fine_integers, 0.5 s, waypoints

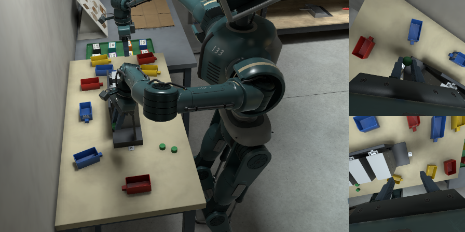R 400 -329 1110, 0 0 -100, 0 -100 0, 68. L 470 50 1033, 32 11 -94, 30 -95 -1, 23. Base. Camera 431 971 1875, -14 -73 -67, -98 18 0
39997,-32880,110968,31402,-58,-71,6844,47048,5040,103259,-29975,-4650,-5281,2285,0,0,0

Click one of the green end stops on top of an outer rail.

38125,-42577,108538,31165,-22,3809,6844,47297,-6538,109519,-30832,-302,-5526,1246,-14,5,1
